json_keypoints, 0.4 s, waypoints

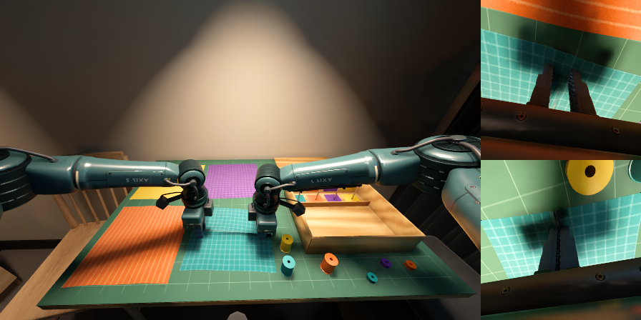R 420 -71 813, 0 1 -100, -100 3 0, 2. L 436 117 814, -3 0 -100, 100 -3 -3, 22. Base. Head -1 31. Camera 119 -1 1257, 86 -1 -51, -2 -100 0
{"right": {"points": [419.4, -72.3, 933.1, 430.9, -71.7, 813.2, 408.9, -71.0, 813.1]}, "left": {"points": [439.8, 116.5, 933.6, 457.1, 116.2, 813.0, 415.2, 117.5, 814.3]}, "base": [0.0, 0.0, 0.000], "head": [-0.015, 0.542]}

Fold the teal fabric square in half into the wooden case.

{"right": {"points": [419.8, -72.8, 930.1, 430.2, -72.6, 810.1, 410.2, -72.0, 810.1]}, "left": {"points": [436.8, 117.4, 930.6, 449.9, 117.3, 809.8, 412.0, 118.4, 811.6]}, "base": [-0.1, 0.0, 0.000]}
